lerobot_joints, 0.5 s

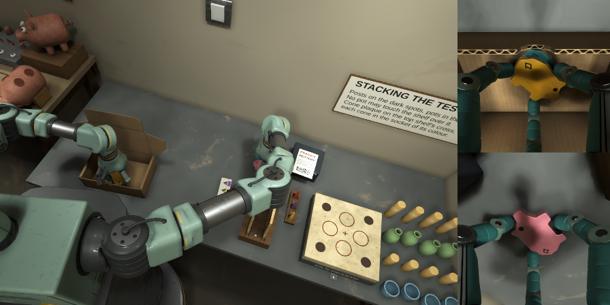R joints 77 62 -96 61 117 -84 -79, 502 -557 22, 0 0 -100, -22 98 0, 56, tips 0 -37 146, 33 18 146, -30 16 146. L joints 76 12 -98 107 104 -101 61, 393 -15 29, 0 0 -100, -39 92 0, 58, tips 0 37 147, 32 -18 146, -32 -18 147. Torso joints 334. Base. Camera -119 -399 1034, 55 -1 -84, 7 -100 6
{"right_j1.pos": 76.7, "right_j2.pos": 61.7, "right_j3.pos": -96.2, "right_j4.pos": 61.3, "right_j5.pos": 117.5, "right_j6.pos": -84.2, "right_j7.pos": -78.8, "right_grip.pos": 39, "right_thumb_x.pos": 0.0, "right_thumb_y.pos": -36.9, "right_thumb_z.pos": 146.1, "right_index_x.pos": 32.6, "right_index_y.pos": 18.3, "right_index_z.pos": 146.2, "right_middle_x.pos": -29.7, "right_middle_y.pos": 16.2, "right_middle_z.pos": 145.9, "left_j1.pos": 76.0, "left_j2.pos": 12.0, "left_j3.pos": -98.1, "left_j4.pos": 106.9, "left_j5.pos": 104.4, "left_j6.pos": -100.9, "left_j7.pos": 60.8, "left_grip.pos": 41, "left_thumb_x.pos": 0.0, "left_thumb_y.pos": 37.2, "left_thumb_z.pos": 146.7, "left_index_x.pos": 31.6, "left_index_y.pos": -17.8, "left_index_z.pos": 146.3, "left_middle_x.pos": -32.1, "left_middle_y.pos": -18.3, "left_middle_z.pos": 146.5, "t1.pos": 333.8, "forward.pos": 0.0, "left.pos": 0.0, "turn_left.pos": 0.0}

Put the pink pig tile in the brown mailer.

{"right_j1.pos": 85.6, "right_j2.pos": 60.0, "right_j3.pos": -97.7, "right_j4.pos": 77.0, "right_j5.pos": 118.2, "right_j6.pos": -93.0, "right_j7.pos": -51.3, "right_grip.pos": 29, "right_thumb_x.pos": 0.0, "right_thumb_y.pos": -28.3, "right_thumb_z.pos": 143.9, "right_index_x.pos": 19.5, "right_index_y.pos": 10.7, "right_index_z.pos": 142.3, "right_middle_x.pos": -17.8, "right_middle_y.pos": 11.6, "right_middle_z.pos": 142.6, "left_j1.pos": 80.5, "left_j2.pos": 12.7, "left_j3.pos": -97.5, "left_j4.pos": 109.9, "left_j5.pos": 109.0, "left_j6.pos": -101.5, "left_j7.pos": 62.9, "left_grip.pos": 48, "left_thumb_x.pos": 0.0, "left_thumb_y.pos": 42.4, "left_thumb_z.pos": 146.7, "left_index_x.pos": 35.5, "left_index_y.pos": -20.8, "left_index_z.pos": 146.4, "left_middle_x.pos": -36.3, "left_middle_y.pos": -21.1, "left_middle_z.pos": 146.6, "t1.pos": 333.9, "forward.pos": -0.1, "left.pos": -0.1, "turn_left.pos": 0.0}
